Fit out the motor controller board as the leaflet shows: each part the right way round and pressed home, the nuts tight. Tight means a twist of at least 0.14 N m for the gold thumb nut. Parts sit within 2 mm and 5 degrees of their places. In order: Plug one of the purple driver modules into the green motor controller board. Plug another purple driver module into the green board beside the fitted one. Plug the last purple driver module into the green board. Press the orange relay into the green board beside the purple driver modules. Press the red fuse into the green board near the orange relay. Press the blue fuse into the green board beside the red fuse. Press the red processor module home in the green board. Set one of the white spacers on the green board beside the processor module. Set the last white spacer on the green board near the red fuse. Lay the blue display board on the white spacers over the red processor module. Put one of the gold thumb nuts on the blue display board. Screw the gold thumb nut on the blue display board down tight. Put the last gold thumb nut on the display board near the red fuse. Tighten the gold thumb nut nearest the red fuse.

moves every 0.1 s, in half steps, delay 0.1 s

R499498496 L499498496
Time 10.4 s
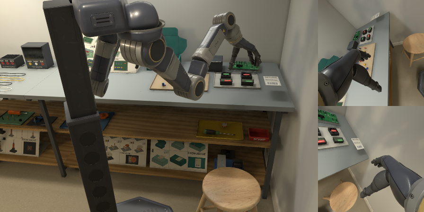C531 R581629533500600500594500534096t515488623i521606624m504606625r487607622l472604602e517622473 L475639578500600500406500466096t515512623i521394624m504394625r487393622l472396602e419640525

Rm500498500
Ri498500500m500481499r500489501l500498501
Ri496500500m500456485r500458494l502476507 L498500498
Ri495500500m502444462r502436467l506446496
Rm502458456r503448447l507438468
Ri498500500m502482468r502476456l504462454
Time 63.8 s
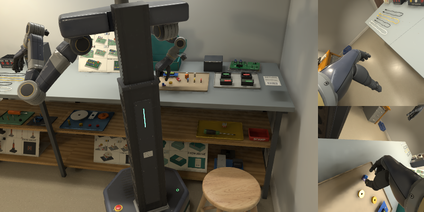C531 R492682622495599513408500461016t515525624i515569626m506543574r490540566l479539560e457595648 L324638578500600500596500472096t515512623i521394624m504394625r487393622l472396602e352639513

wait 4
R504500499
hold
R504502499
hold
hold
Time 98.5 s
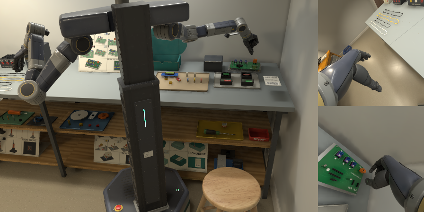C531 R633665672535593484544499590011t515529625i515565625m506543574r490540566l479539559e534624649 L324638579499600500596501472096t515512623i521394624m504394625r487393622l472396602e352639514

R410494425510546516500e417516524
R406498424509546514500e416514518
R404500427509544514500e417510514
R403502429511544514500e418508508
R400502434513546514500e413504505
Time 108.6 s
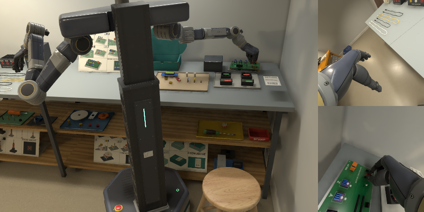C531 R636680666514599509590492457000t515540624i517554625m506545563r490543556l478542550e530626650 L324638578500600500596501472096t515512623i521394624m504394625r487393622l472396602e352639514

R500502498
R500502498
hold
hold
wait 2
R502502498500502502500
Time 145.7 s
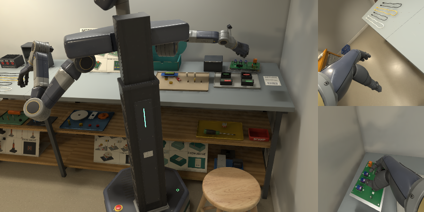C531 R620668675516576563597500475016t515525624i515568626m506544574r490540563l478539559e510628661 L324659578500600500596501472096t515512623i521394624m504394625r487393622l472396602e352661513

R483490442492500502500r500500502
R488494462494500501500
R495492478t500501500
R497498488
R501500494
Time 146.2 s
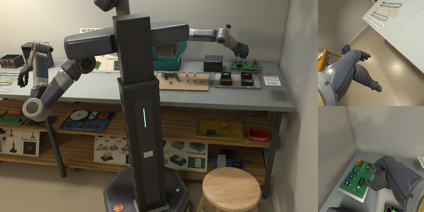C531 R616666661516581557597500474017t515524624i515569626m506544574r490540566l479539560e509625661 L324659578500600500596500472096t515512623i521394624m504394625r487393622l472396602e351661514

hold
hold
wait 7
R493494504494498501500
R482490510489496504500
R465482520481496506500
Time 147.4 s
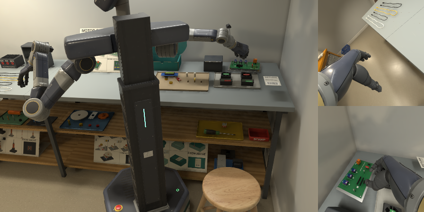C531 R615665661515582556597500475016t515525624i515569626m506544574r490540566l479539560e509625661 L324659578500600500596501472096t515512623i521394624m504394625r487393622l472396602e351661514

R450478531473494508500
R432476545465492510500
R422478554459494509500
R423484551461498508500
R433492547467500507500e447510493
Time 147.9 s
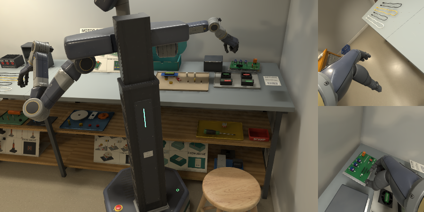C531 R599661670506595531598500480016t515525624i515569626m506544574r490540566l479539560e494623662 L324659578500600500596501472096t515512623i521394624m504394625r487393622l472396602e351661514

R445498539475500506500
R457500530482500504500
R472502520488500503500
R485500514493498504500
hold
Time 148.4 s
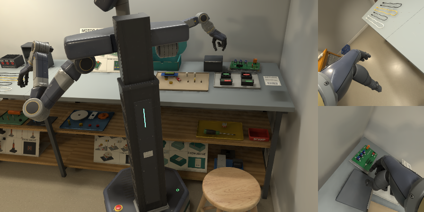C531 R585660680503599510598499479016t515525624i515569626m506544574r490540566l479539560e484626660 L324659578500600500596500472096t515512623i521394624m504394625r487393622l472396602e351661514

R500500500
hold
hold
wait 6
L501514496501498494500
L502530491499496486500
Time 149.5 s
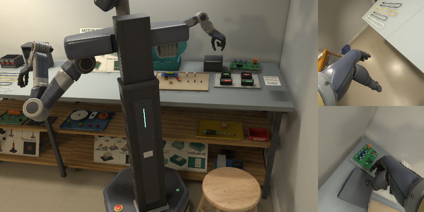C531 R584660680501600508598501480016t515525624i515569626m506544574r490540566l479539560e484626660 L324659578500600500596500472096t515512623i521394624m504394625r487393622l472396602e351661514

L502542489497494478500
L502554489496494474500e519512492
L504566491496492470500e521508485
L508572490497490466500e523516493
L514580489496490462500e526526498
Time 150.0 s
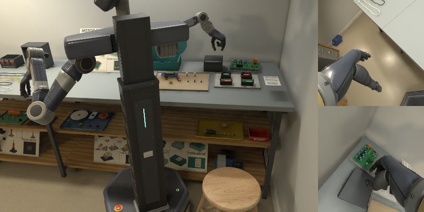C531 R584660680501600508598501480016t515525624i515569626m506544574r490540566l479539560e484626660 L325672576521598498595479477096t515512623i521394624m504394625r487393622l472396602e356665512

L520588488495488460500e527516490
L528592488495488460500e528512488
L536594486495488460500e526508486
L543594489493488459500e521502483
L549594489493486459500e518504490
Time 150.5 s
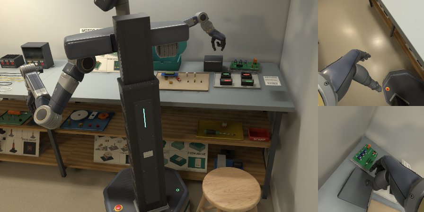C531 R584660680501600508598501480016t515525624i515569626m506544574r490540566l479539560e484626660 L333696573557582499582444489096t515512623i521394624m504394625r487393622l472396602e364669509

L555592490493488460500e519506492
L559586491493488460500e517508494
L564580492494488462500e519514502
L564574494493490467500e512510499
L565566496493492469500e511510504
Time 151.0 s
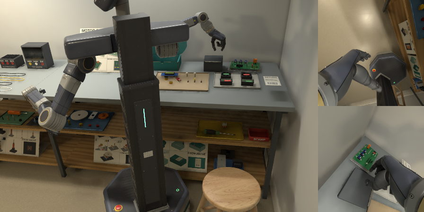C531 R584660680501600508598501480016t515525624i515569626m506544574r490540566l479539560e484626660 L350720571584554503554416501096t515512623i521394624m504394625r487393622l472396602e369671508

L562558495494492471500e518518508
L557550498494492475500
L551540499494494481500
L543530499495496485500
L533524499497498486500
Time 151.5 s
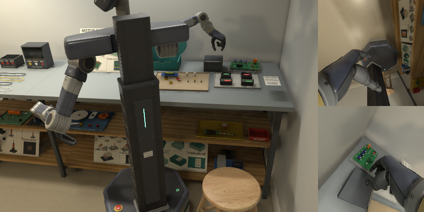C531 R584660680501600508598501480016t515525624i515569626m506544574r490540566l479539560e484626660 L367735571595531507530405510096t515512623i521394624m504394625r487393622l472396602e374676510

L518512498
L506502499
hold
hold
hold
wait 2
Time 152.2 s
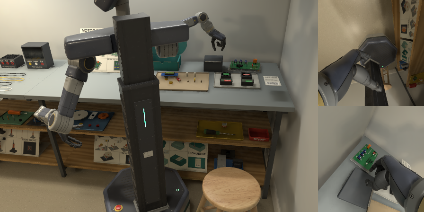C531 R584660680501600508598501480016t515525624i515569626m506544574r490540566l479539560e484626660 L371738571597525508524404512096t515512623i521394624m504394625r487393622l472396602e375678511

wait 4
R505500487502500500500t500499500i500501500 L496500493498498500500
R512500471506498499500 L493502487498494500500
R525498447512494497500e502484502 L487502478496490501500
R536496423516490497500e515470505 L483502471494488501500e505496493
R546496400520488498500 L478504464492486502500e505490485
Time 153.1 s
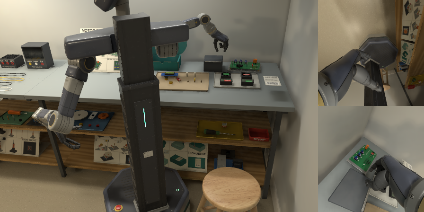C531 R588660673502599515599500484018t515524624i515570626m506544574r490540566l479539560e485625660 L369738568596526512524404515096t515512623i521394624m504394625r487393622l472396602e376677510

R551498387524486497500 L474504456490484502500
R556498379526484496500 L472504449490482502500
R558498379524484497500 L474504444488478503500
R556498381524484499500e645462481 L472502438488478503500
R556498381526484498500e664466456 L474500436488478501500
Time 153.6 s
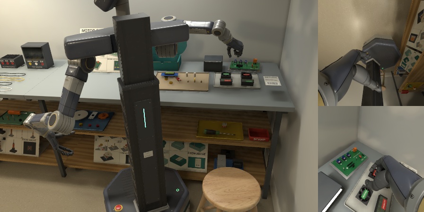C531 R603659642500593537600501497018t515524624i515570626m506544574r490540566l479539560e507613661 L362740555592529526521407529096t515512623i521394624m504394625r487393622l472396602e379674505

R558496379526484498500e670484434 L477500433488476501500
R558496379525486501500 L481500432488476503500
R556498379525486503500 L485498432488478503500
R554500382525486503500 L488498435488478501500
R550500391523488503500e605504371 L491498439490480500500
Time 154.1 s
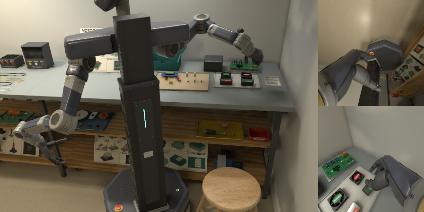C531 R618658611493581558599500512018t515524624i515570626m506544574r490540566l479539560e551609641 L356740538584534543514411543096t515512623i521394624m504394625r487393622l472396602e383670499

R544498402519490502500e578502377 L492496444490482500500
R534498423516492501500e553506396 L494496454492484500500
R526500441513494501500e535508417 L498496464494488499500
R516498462509496502500 L498498474496492499500
R509500477504498501500 L499500484496494501500
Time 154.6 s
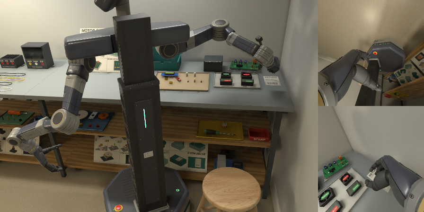C531 R628658589485571569598500521018t515524624i515570626m506544574r490540566l479539560e571610611 L354739525577538552507414551096t515512623i521394624m504394625r487393622l472396602e387667495

L499500494498498500500
R500500498
L498500500
hold
hold
hold
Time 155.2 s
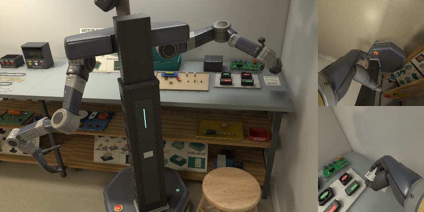C531 R629658587484570570598500522018t515524624i515570626m506544574r490540566l479539560e572611606 L354739523576538553506415552096t515512623i521394624m504394625r487393622l472396602e388666495

R499498504
hold
hold
hold
B499502495
B498508482
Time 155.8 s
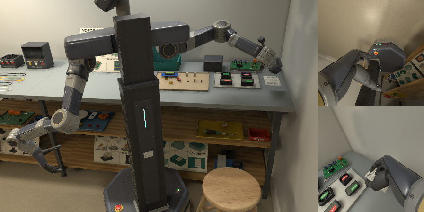C531 R629658588484570570598500522018t515524624i515570626m506544574r490540566l479539560e572611607 L354739523576538553506415552096t515512623i521394624m504394625r487393622l472396602e388666495

B497515467
B496517462
B497513470
R500500502 B499506485
B499500488
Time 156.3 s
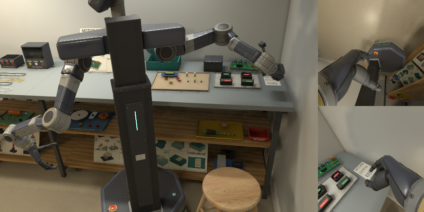C531 R625657566492570571599500512018t515524624i515570626m506544574r490540566l479539560e571611591 L346739531581538545511415551096t515512623i521394624m504394625r487393622l472396602e376666499

B498497477
B496496461
B495496448
B494495439
B494495433
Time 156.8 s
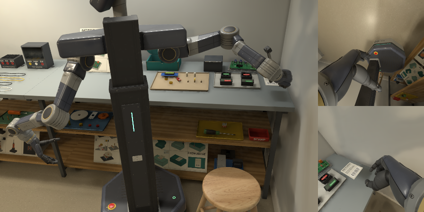C531 R629658545500570572600500500018t515524624i515570626m506544574r490540566l479539560e577611575 L346739542585538535518415550096t515512623i521394624m504394625r487393622l472396602e373666506

B494495432
B494495436
B495495444
B496496455
B497497469
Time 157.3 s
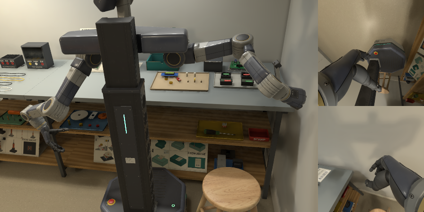C531 R626658499517570570597500476018t515524624i515570626m506544574r490540566l479539560e583611541 L351739565591538513529415544096t515512623i521394624m504394625r487393622l472396602e368666524

B499499484
hold
hold
hold
hold
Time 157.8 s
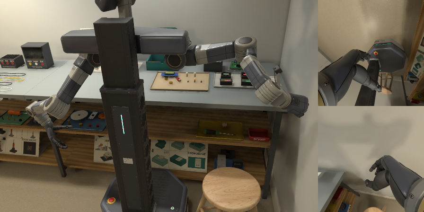C531 R623658488522570568595500470018t515524624i515570626m506544574r490540566l479539560e583611533 L353739570592538508532415542096t515512623i521394624m504394625r487393622l472396602e368666528

hold
R500502500 L500502500
R498506502e500508500 L500508500e500508500
R498512502e500514500 L500514502e500516500
R500518502e500520500 L500520502e500522500
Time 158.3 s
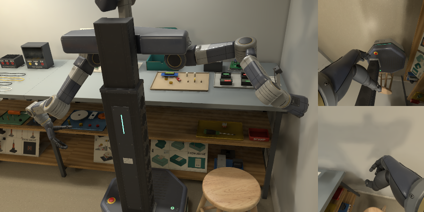C531 R623659488522570568595500470018t515524624i515570626m506544574r490540566l479539560e584612533 L353739570592538508532415542096t515512623i521394624m504394625r487393622l472396602e368667528

R500524500e500526500 L498526500e500526500
R498532500e500534500 L498532500e500532500
R498538502e500538500 L500538502e500538500
R500542502e500542500 L500544502e500542500
R500548502e500546500 L500550500e498544502
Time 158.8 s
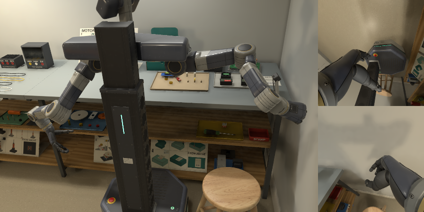C531 R623667488522570568595500470018t515524624i515570626m506544574r490540566l479539560e584620533 L353748570592538508532415542096t515512623i521394624m504394625r487393622l472396602e368675529

R498550500e500548498 L500552500e499544504
R498544500e500542498 L500544500e500542502
R500540500e500540500 L498542500e500540500
R500538502e500540500 L498540500e500540500
R500538502e500540500 L500540502e500540500
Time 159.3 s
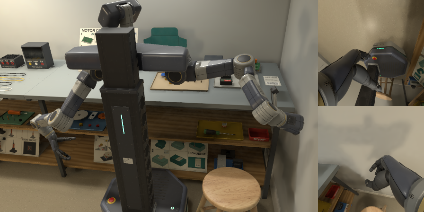C531 R623680488522570568595500470018t515524624i515570626m506544574r490540566l479539560e584632533 L353761570592538508532415542096t515512623i521394624m504394625r487393622l472396602e368687529

R500536502e500538500 L500538502e500540498
R498540500e500542500 L500542500e500542500
R498540500e500542500 L500542500e500542500
R500542500e500542500 L500542500e500542500
R500540502e500540500 L498540500e500540500
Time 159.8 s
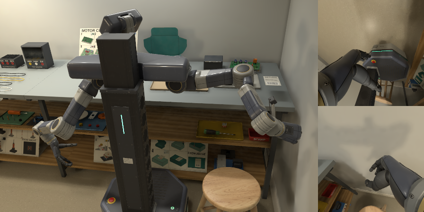C531 R623691488522570568595500470018t515524624i515570626m506544574r490540566l479539560e584644533 L353772570592538508532415542096t515512623i521394624m504394625r487393622l472396602e368698529

R498536502e500540500 L498538500e500540500
R498538502e500540500 L500540502e500540500
R500540500e500540500 L500542502e500540500
R500540500e500540500 L500540500e500540500
R500538500e500540500 L500538500e500540500
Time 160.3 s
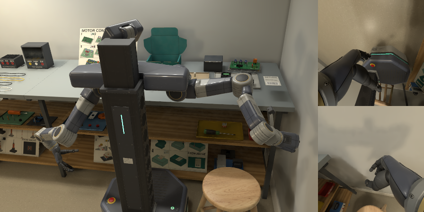C531 R623702488522570568595500470018t515524624i515570626m506544574r490540566l479539560e584655533 L353783570592538508532415542096t515512623i521394624m504394625r487393622l472396602e368709529

R500538502e500540500 L500538500e500540500
R498538502e500538500 L500540500e500540500
R498540500e500540500 L500542500e500540500
R500540500e500542500 L500542500e500540500
R500538500e500540500 L500540502e500540500
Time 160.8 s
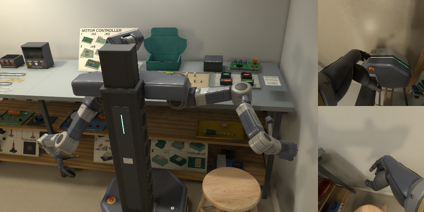C531 R623713488522570568595500470018t515524624i515570626m506544574r490540566l479539560e584666533 L353794570592538508532415542096t515512623i521394624m504394625r487393622l472396602e368721529

R500538502e500538500 L498538502e500540500
R498540502e500540500 L498540500e500540500
R498538500e500540500 L500540500e500540500
R500540500e500540500 L500542500e500540500
R500538500e500540500 L500540500e500540500
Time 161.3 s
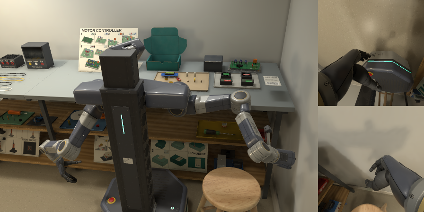C531 R623724488522570568595500470018t515524624i515570626m506544574r490540566l479539560e584677533 L353805570592538508532415542096t515512623i521394624m504394625r487393622l472396602e368732529

R500538502e500540500 L500538500e500540500
R500538502e500540500 L500540500e500540500
R500540500e500540500 L500540500e500540500
R498538500e500540500 L500538502e500540500
R498538500e500540500 L500540502e500540500
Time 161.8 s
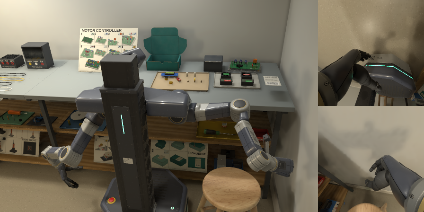C531 R623735488522570568595500470018t515524624i515570626m506544574r490540566l479539560e584688533 L353817570592538508532415542096t515512623i521394624m504394625r487393622l472396602e368743529

R500540502e500540500 L500542500e500540500
R500538502e500538500 L500540500e500540500
R500538500e500540500 L498538500e500540500
R500538500e500540500 L498540500e500540500
R498540500e500540500 L500542500e500540500
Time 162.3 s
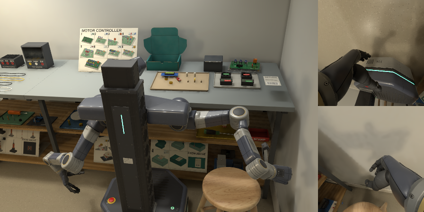C531 R623746488522570568595500470018t515524624i515570626m506544574r490540566l479539560e584699533 L353827570592538508532415542096t515512623i521394624m504394625r487393622l472396602e368754529

R498538500e500538500 L500538500e500538498
R500532502e500536500 L500532500e499538496
R500524502e500530500 L500526500e501534496
R500518500e500522500 L500520500e502524498
R500512500e500514500 L500512500e500512500
